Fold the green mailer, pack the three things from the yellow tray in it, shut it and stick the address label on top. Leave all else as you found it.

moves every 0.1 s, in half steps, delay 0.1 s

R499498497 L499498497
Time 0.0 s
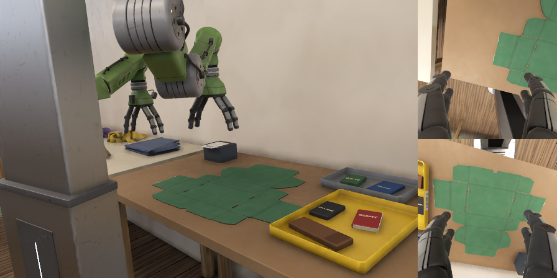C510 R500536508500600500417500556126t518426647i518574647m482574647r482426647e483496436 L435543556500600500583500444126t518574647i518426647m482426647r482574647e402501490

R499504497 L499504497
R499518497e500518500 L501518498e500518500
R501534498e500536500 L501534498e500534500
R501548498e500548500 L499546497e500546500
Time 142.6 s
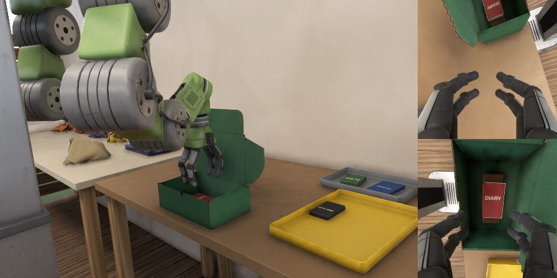C510 R491567477500600501569499572077t519454647i518547646m482547647r482454646e473518404 L459556546529594481410520461030t518523647i518477647m482477646r482523647e413508486

R593500391498462499500
R599500393498458499500
R598500403498448499500
R596500415497436497500
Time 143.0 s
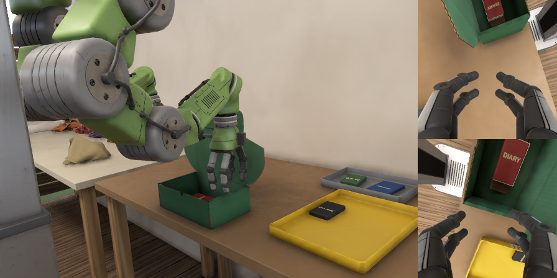C510 R510566455499600501546499589077t519454647i518547646m482547647r482454646e472519391 L459555546529594481410520461030t518523647i518477647m482477646r482523647e413508487

R588502433497428497500
R580500454499424497500
R572500470499424497500
R567500479499424497500
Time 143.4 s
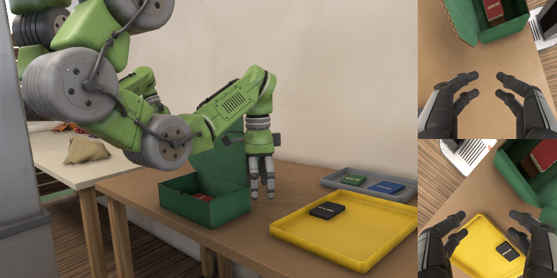C510 R528567443499600501496499600077t519454647i518547646m482547647r482454646e474523390 L459555546529594481410520461030t518523647i518477647m482477646r482523647e413508486

R562502488499424497500
R560504496498424499500
R559508506499424497500
R556510516501424498500
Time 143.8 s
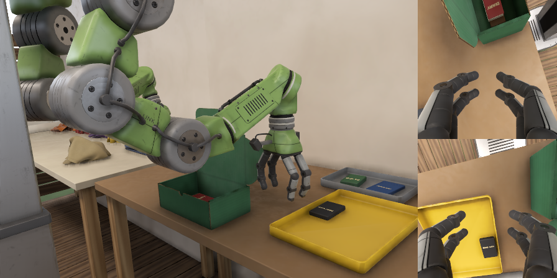C510 R541568442499600500444500583077t519454647i518547646m482547647r482454646e482526396 L459555546529594481410520461030t518523647i518477647m482477646r482523647e413508486

R553512525501424498500
R554512530501424498500
R552512533501424498500
R552514535501424498500
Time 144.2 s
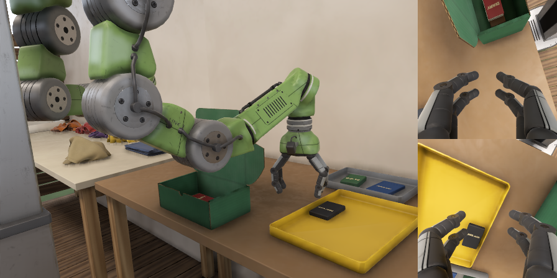C510 R553570447499600500408499540077t519454647i518547646m482547647r482454646e492528403 L459555546529594481410520461030t518523647i518477647m482477646r482523647e413508486

R551514537503424499500
R551514537503424499500
R552514535503424497500
R552514535501424496500
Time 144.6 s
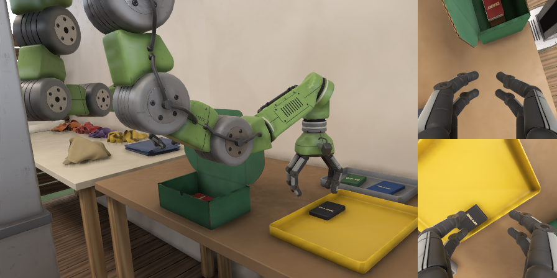C510 R564574455499600500401499485077t519454647i518547646m482547647r482454646e503528410 L459555546529594481410520461030t518523647i518477647m482477646r482523647e413508486

R552514535501424498500
R548512534503430499500
R529506522503456497500
R508502507501482496500
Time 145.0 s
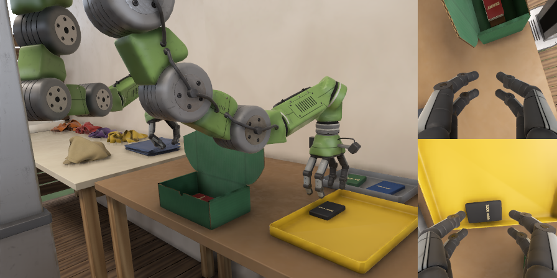C510 R575577463498600500421499438077t519454647i518547646m482547647r482454646e513524417 L459556546529594481410520461030t518523647i518477647m482477646r482523647e413508486

R498498499
hold
hold
hold
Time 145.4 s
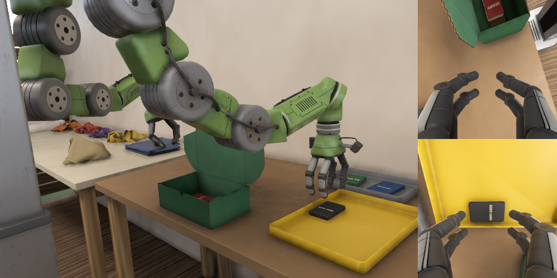C510 R575577463500600500424500435077t519454647i518547646m482547647r482454646e513524418 L459555546529594481410520461030t518523647i518477647m482477646r482523647e413508486

R498536499t499494500i500506500m500505500r500494500
R496570501t499488500i500511500m500511500r500488500
R494576498t500486499i500514500m500514499r500486500
R496558499i500510500
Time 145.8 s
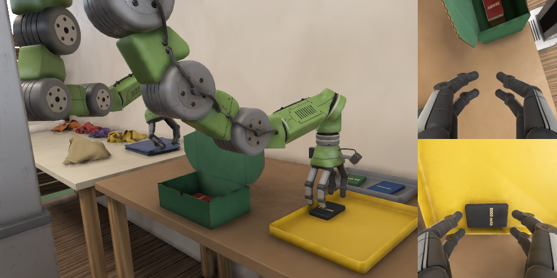C510 R575586463500600500424499435093t518445647i518554646m482554647r482446647e513525418 L459556546529594481410520461030t518523647i518477647m482477646r482523647e413508486

R497534497t500496500m500505500
Rm500502500
hold
hold
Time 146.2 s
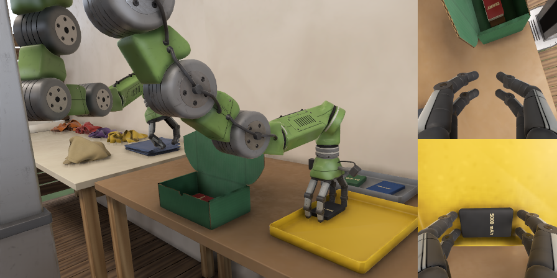C510 R575592463500600500424500435107t518439647i518561646m482562647r482439647e513527417 L459555546529594481410520461030t518523647i518477647m482477646r482523647e413508486

hold
hold
R498498499
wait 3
Rt500507500i500494500m500494500r500506500
Rt500512500i500488500m500489500r500511500
Rt500511500i500488500m500488500r500512500
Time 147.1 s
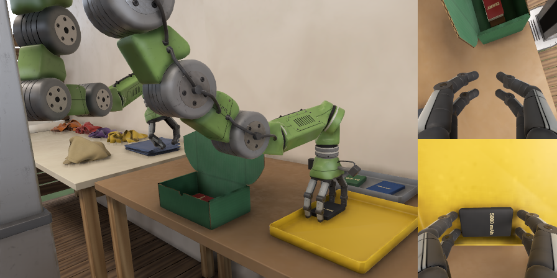C510 R575592463500600500424500436104t518440647i518560646m482560647r482440647e512527417 L459555546529594481410520461030t518523647i518477647m482477646r482523647e413508486

Rt500501501i500493501m500493501r500507501
Rt500513501i500474500m500475500r500525500
Rt500527498i500457494m500458494r500543494
Rt500533496i500452491m500453491r500550491
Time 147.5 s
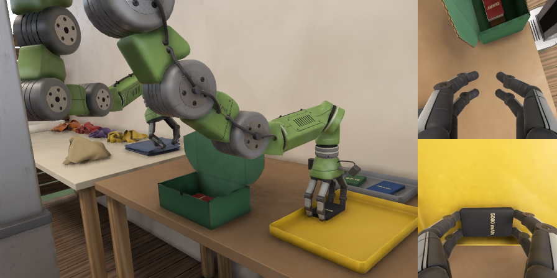C510 R575592463500600500424500436090t518447647i518552647m482552647r482446647e512527417 L459555546529594481410520461030t518523647i518477647m482477646r482523647e413508486

R498498499t500532496
hold
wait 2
R497458497500502500500
R490422493500506500500
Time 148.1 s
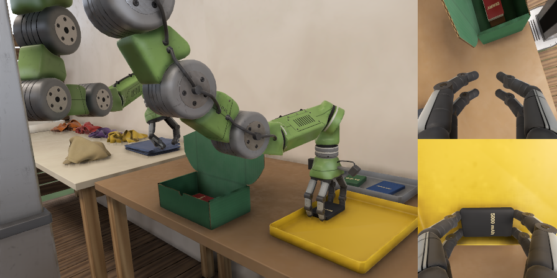C510 R575592463500600500423500436088t518448647i518552647m482552647r482447647e512527417 L459556546529594481410520461030t518523647i518477647m482477646r482523647e413508486

R466412475500524500500
R435428454499544502500
R414446439499560502500
R404458432499566502500
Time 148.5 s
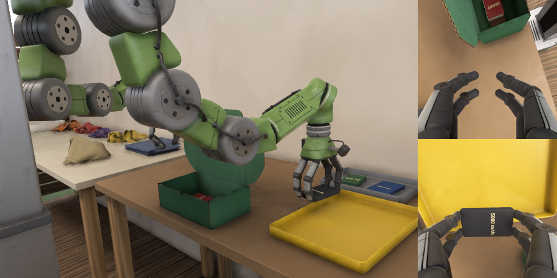C510 R566575457501600500411501454088t518448647i518552647m482552647r482447647e506528413 L459556546529594481410520461030t518523647i518477647m482477646r482523647e413508486

R400466431499570502500
R400470439499570504500
R397476455499570504500
R393482475499570504500
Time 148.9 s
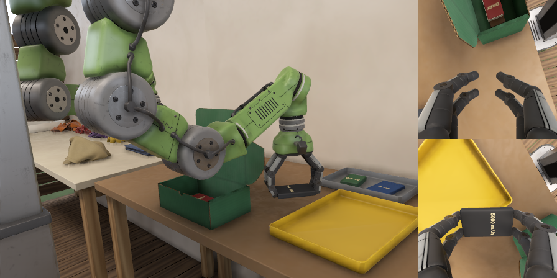C510 R545568444501600501400501503088t518448647i518552647m482552647r482447647e488530400 L459555546529594481410520461030t518523647i518477647m482477646r482523647e413508486

R387488504499568504500
R384494528499566504500
R387498552499556504500
R394502569501544503500
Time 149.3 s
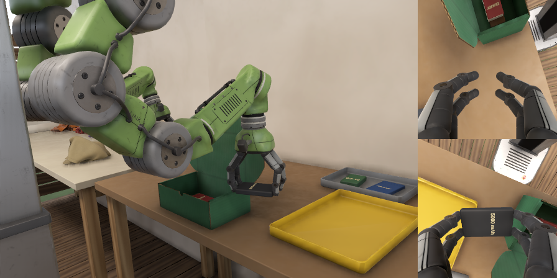C510 R521566446501600500413501549088t518448647i518552647m482552647r482447647e474526391 L459555546529594481410520461030t518523647i518477647m482477646r482523647e413508486

R402502584501532503500e499468516 Le500502500
R408502593501524503500
R411500596501520503500
R414502594501518503500
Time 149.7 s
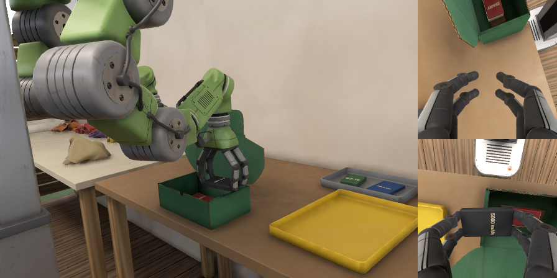C510 R502567465501600499426501567088t518448647i518552647m482552647r482447647e472520394 L459555546529594481410520461030t518523647i518477647m482477646r482523647e413508487

R428504597503516503500
R446508592504514501500
R471506558
R489500522
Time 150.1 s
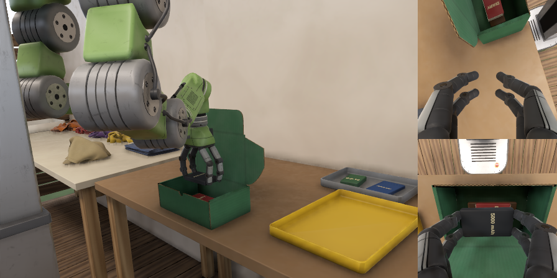C510 R488569484500600499433501575088t518448647i518552647m482552647r482447647e473518408 L459556546529594481410520461030t518523647i518477647m482477646r482523647e413508486

hold
hold
hold
hold
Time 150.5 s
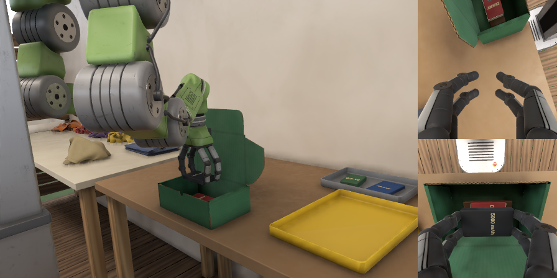C510 R488569485500600500434500575088t518448647i518552647m482552647r482447647e473518410 L459555546529594481410520461030t518523647i518477647m482477646r482523647e413508486

R501532503
R503562505500502500500
R502568501
R501554498
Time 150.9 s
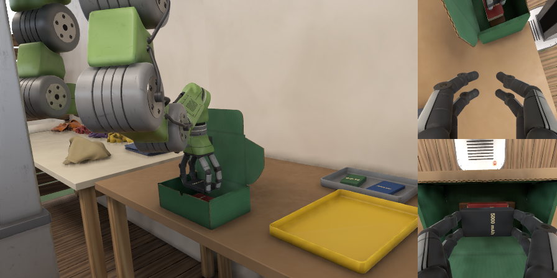C510 R488577486500600500434500575088t518448647i518552647m482552647r482447647e473520410 L459556546529594481410520461030t518523647i518477647m482477646r482523647e413508486

R499540497
R499526497
R499512497
hold
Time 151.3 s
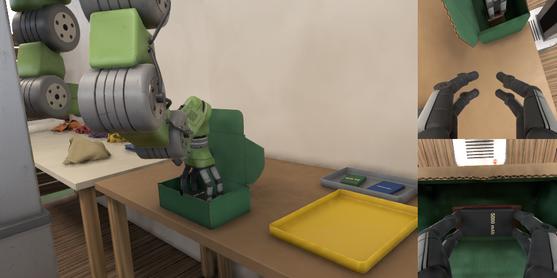C510 R488585486500600500434500575088t518448647i518552647m482552647r482447647e473524410 L459556546529594481410520461030t518523647i518477647m482477646r482523647e413508486

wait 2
Rt500516500i500475499m500476499r500526499
Rt500499500i500500501m500500501r500500501
R501500498i500501500m500501500r500499500
Rt500499500i500501500m500501500r500499500
Rt500499500i500501500m500501500r500499500
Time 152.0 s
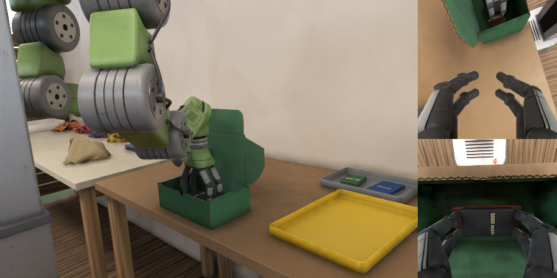C510 R488585486500600500434500575092t518446647i518554647m482554647r482445647e473524410 L459556546529594481410520461030t518523647i518477647m482477646r482523647e413508486

Rt500498500i500502500m500502500r500498500
Rt500493500i500506500m500507500r500493500
Rt500495500m500506500r500495500
Ri500503500m500503500r500498500
hold
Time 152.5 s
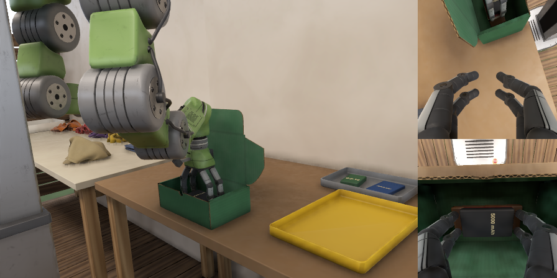C510 R488585486500600500434500575104t518440647i518559647m482560647r482440647e473524410 L459556546529594481410520461030t518523647i518477647m482477646r482523647e413508486

R499472496t500501500
R497422495
R483396482
R456402459
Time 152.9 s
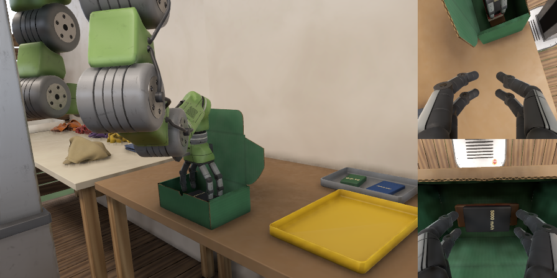C510 R488578486500600501434500575104t518440647i518560647m482560647r482440647e473521410 L459556546529594481410520461030t518523647i518477647m482477646r482523647e413508486

R453432456e487480467
R473468473e494494486
Re499498502
hold
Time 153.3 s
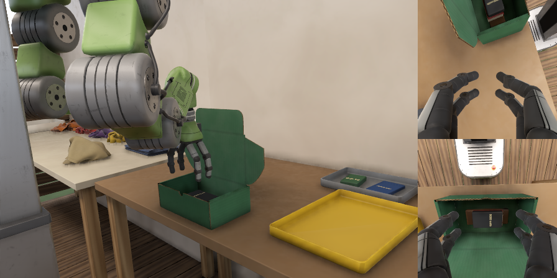C510 R481564479501600501434499575103t518440647i518560647m482560647r482440647e471517404 L458555546529594481410520461030t518523647i518477647m482477646r482523647e413509486

hold
hold
hold
R498498493
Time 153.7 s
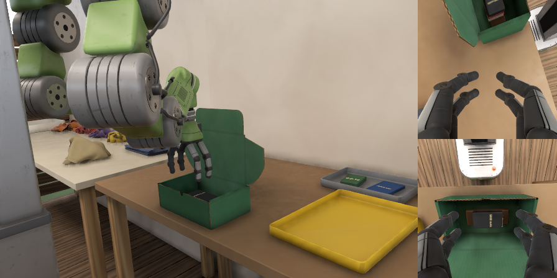C510 R481564480500600500434500575103t518440647i518560647m482560647r482440647e471517404 L459556546529594481410520461030t518523647i518477647m482477646r482523647e413509486

hold
hold
hold
B497501500
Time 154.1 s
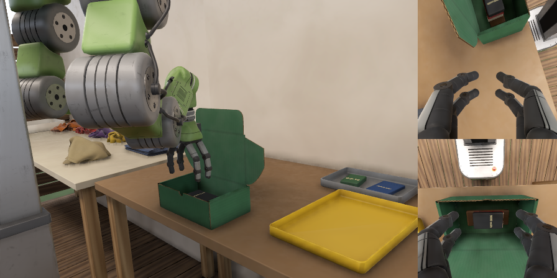C510 R481564479500600500434500575103t518440647i518560647m482560647r482440647e471517404 L459555546529594481410520461030t518523647i518477647m482477646r482523647e413509486

B487504500
R497498495500500500500 B473508499
R492496493 B459512499
B449515499
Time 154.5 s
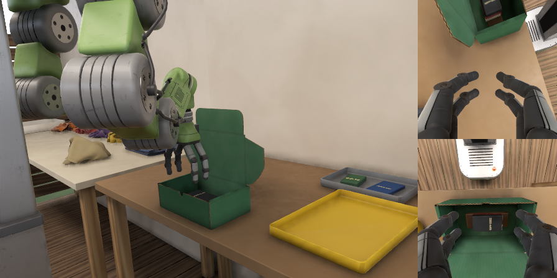C510 R477565477499600500434500575103t518440647i518560647m482560647r482440647e466516401 L455556544528594481410519461030t518523647i518477647m482477646r482523647e408509484

B443517499
B442518498
B445517499
B452514499
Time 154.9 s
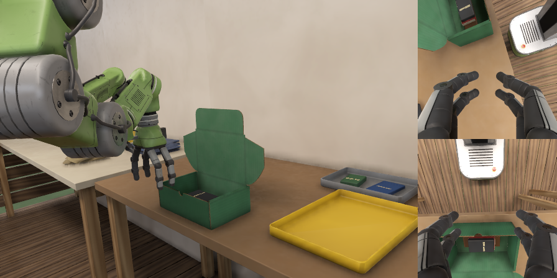C510 R453563466500600500434500576103t518440647i518560647m482560647r482440647e444516391 L432555533529594481410520461030t518523647i518477647m482477646r482523647e387509474

B463511499
B477507499
B490503500
hold
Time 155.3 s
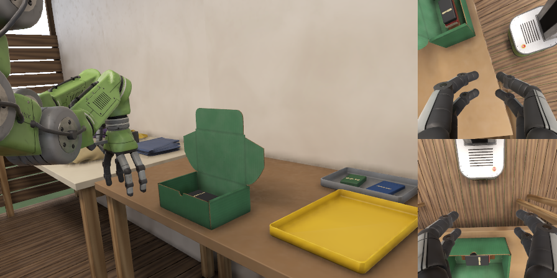C510 R438563458501600500435500576103t518440647i518560647m482560647r482440647e429516384 L417555526529594481410520461030t518523647i518477647m482477646r482523647e372509467

hold
hold
hold
hold
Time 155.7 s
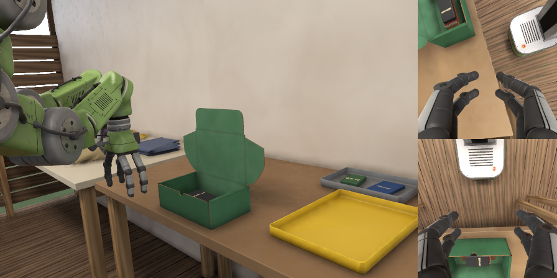C510 R440564459500600500435500576103t518440647i518560647m482560647r482440647e429516384 L418556526528594481410519461030t518523647i518477647m482477646r482523647e372509467

hold
hold
hold
R511496499500504500500i500501499m500501499r500499499 L511496497499498502500t500499500i500501500r500499500
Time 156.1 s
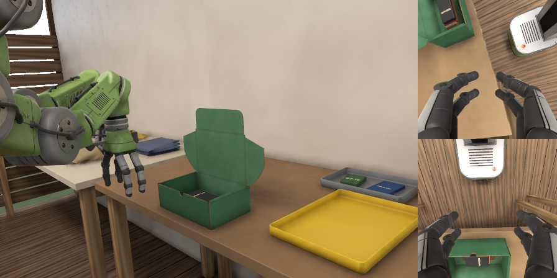C510 R438564459500600500435500576103t518440647i518560647m482560647r482440647e428516384 L417555526529594481410520461030t518523647i518477647m482477646r482523647e371509467

R552480500501528504500t500505499i500495499m500495499r500505499 L547476492500490506500t500497499i500504499m500503499r500496499e520496509
R597460499501554509500t500511500i500489500m500490500r500510500e530482524 L588454488499482510500t500494498i500509497m500509497r500491497e543484518
R621450501501566509500t500510500i500488500m500488500r500512500e540474532 L614442486498478514500t500500501i500501500m500501500r500499500e531488516
R628450500499568508500t500507500i500487500m500488500r500512500 L618442485498476514500t500502501i500498501r500502501
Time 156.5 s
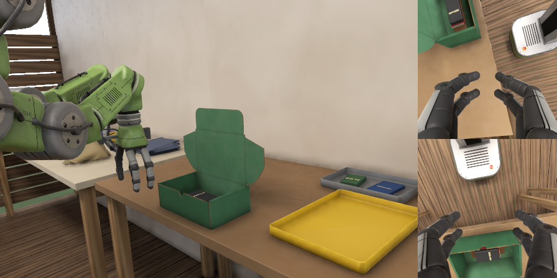C510 R449560459497600501451498587093t518446647i518555646m482555646r482445646e431514386 L426551525526595482412516455023t518520646i518480646m482480645r482520646e376507469

R625448502499568508500t500504500i500488500m500488500r500512500e555466538 L618442485498476514500m500496502
R625448502501570509500t500504500i500488500m500488500r500512500 L616442486498476514500
R623450501499568508500t500506500i500488500m500488500r500512500 L615446488500476515500i500499500r500501500
R621448501500568506500t500508500i500488500m500488500r500512500 L613452496500478513500
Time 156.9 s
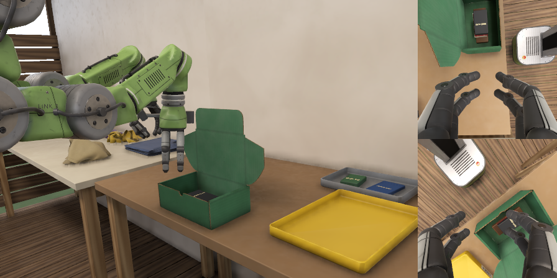C510 R476549460490599504499496600070t518454647i518540647m482540647r482459647e443507394 L451539523518597484420505440027t518522647i518479646m482478647r482521646e391497475

R618448499500566506500t500508500i500488500m500488500r500512500 L607476519500486506500
R615452501502564507500t500511500i500489500m500489500r500512500 L596502541501492503500e580466552
R616454505502562507500t500512500i500495500m500495500r500505500 L562510536e553484538
R620456511500562506500t500512500i500496500m500496500r500504500 L524504518e520500517
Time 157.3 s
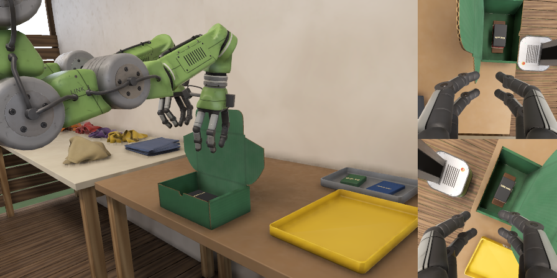C510 R501539460487599509546498589046t518464647i518526647m482526647r482474647e458495400 L474535526512598485427498432027t518522647i518478646m482478647r482522646e410485484

R611474529501548503500t500503499i500495499m500495499r500505499
R596500549502528501500t500510496i500482494m500481494r500519494
R565510548501514498500t500502500i500499500m500499500r500501500
R530504526t500511498i500490497m500490497r500510497
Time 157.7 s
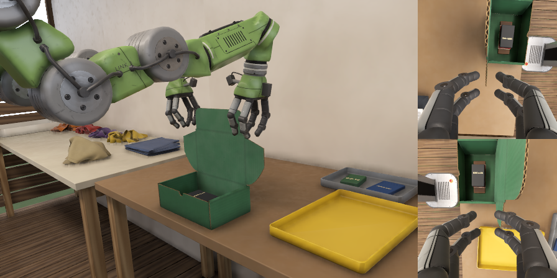C510 R525535467485598513574502568026t518475645i518517645m482518645r482483645e476484408 L477535528513598486427500431027t518522647i518478646m482478647r482522646e412485486

Rt500499502i500509503m500509503r500491503
hold
hold
hold
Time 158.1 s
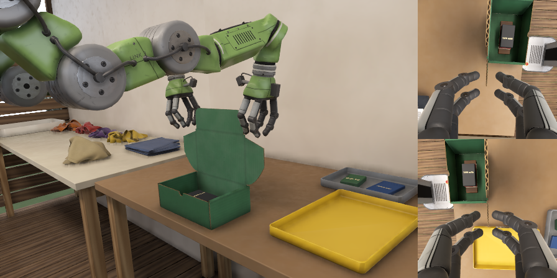C510 R529535470486598513575502566023t518479646i518518646m482519646r482482646e479483411 L477535528513598486427500432027t518522647i518478646m482478647r482522646e412485485

R497500501
R497500503 L499500497
R495500503 L497500497
hold
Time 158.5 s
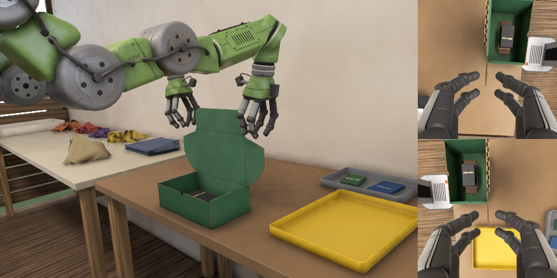C510 R529535470487598514575501566028t518478647i518522647m482522647r482478647e479483411 L477535528513598486427500432027t518522647i518478646m482478647r482522646e412485486

hold
hold
R497514501t500502500i500498500m500498500r500502500 L501512496t500498500i500501500m500502500r500499500
R497530503t500505500i500495500m500495500r500505500 L506528495500498500500t500495500i500504500m500505500r500495500
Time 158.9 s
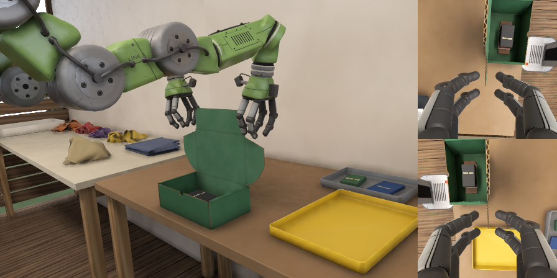C510 R528536471487598514575501566028t518478647i518522647m482522647r482478647e478483411 L477535528513598486427500432027t518522647i518478646m482478647r482522646e412486485

R497536503t500505500m500495500r500505500 L508538494t500495500m500505500
R494536505t500505500i500495500m500495500r500505500 L506538494t500495500i500504500m500505500r500495500
R492534504t500505500i500495500m500495500r500505500 L502536492500500500500t500495500i500504500m500505500r500495500
R491532501t500505500i500495500m500495500r500505500 L501530492t500495500i500504500m500505500r500495500
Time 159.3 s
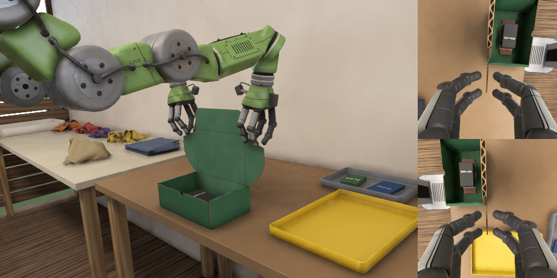C510 R528543472487598513575501566018t518483647i518517647m482517647r482483647e478487412 L479543528513598486428499431018t518516647i518482646m482483647r482517646e413489485

R494520500t500505500i500495500m500495500r500505500 L498520493t500495500i500505500m500505500r500495500
Rt500505500i500495500m500494500r500506500 Lt500495500i500505500m500506500r500495500
Rt500505500i500495500m500494500r500506500 Lt500495500i500505500m500506500r500495500
Rt500505500i500495500m500494500r500506500 Lt500495500i500505500m500506500r500495500
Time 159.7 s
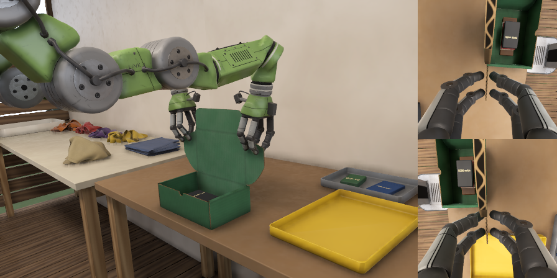C510 R527548473487598513575501566006t518490647i518511647m482511647r482489647e478489412 L479547527513598486428499431007t518510647i518487646m482489647r482511647e413492485

R497498497t500499500i500495500m500495500r500505500 Lt500496500i500505500m500500499r500495500
R497498497500502500500t500506497i500492496m500490496r500509496 L497498497500498500500t500500499i500505500r500495500
R494498494500514500500t500517490i500476486m500475485r500524485e497522497 L495498494500486500500t500493497i500508496m500511495r500492496e503496503
R490498493500530500500t500527483i500465475m500463473r500537473 L492498491500470500500t500482490i500523486m500529485r500478486e488510490
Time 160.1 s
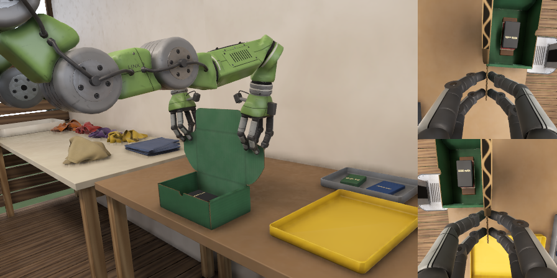C510 R527547472487598514575501566000t518492647i518508647m482508648r482492648e478490412 L479547527513598486428500431000t518507647i518491647m482490647r482507647e412492485

R485498489500546500500t500529482i500463473m500461470r500539470 L488498486500456500500t500472483i500535476m500541474r500466476e485522483
R479496487500556500500t500527482r500538471 L487496481500444500500t500470480i500537473m500542470r500464472
R476496488500562500500t500527483r500538472 L488498479500440500500t500471481i500536474m500541471r500464473
R477498493500564500500 L488498477500438500500m500540471
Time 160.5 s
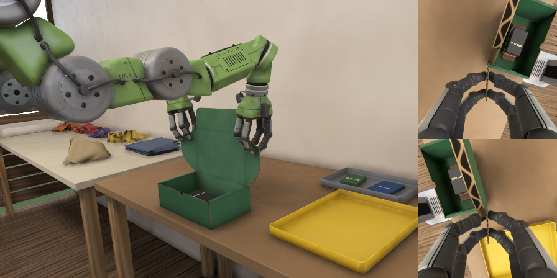C510 R525547471492598517592501540000t518494646i518506646m482506646r482494646e473494408 L478547525516598490451499413000t518506646i518494645m482493646r482505645e409495480

R478498497500564500500e474520490 L492498479500438500500
R477498499500562500500 L496498480500438500500
R477498501500562500500 L500498479500438500500
R476498503500564500500 L500498479500438500500
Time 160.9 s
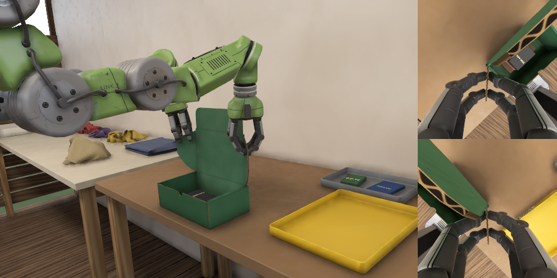C510 R521547470500598518600500495000t518494646i518506646m482506646r482494646e466499405 L476547521519598499494500400000t518506646i518494645m482493646r482505645e404498474

R478498504500562500500 L501498477500440500500
R479498506500558500500 L502498480500444500500
R479498506503556499500 L502498480501446496500
R478500504506554495500 L501500477504448493500
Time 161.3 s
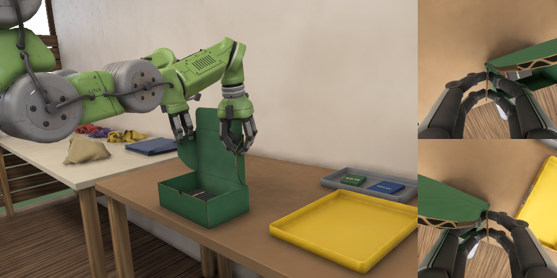C510 R517547471509598516588500453000t518494646i518506646m482506646r482494646e461499404 L477547517517598507537500407000t518506646i518494645m482493646r482505645e403498469

R473502498509548492500 L495502475507454490500
R471504493514538488500 L489506474511462485500
R471510487520528483500 L484510472515472480500
R468514482521518479500e446560445 L477514472519482474500e470524474
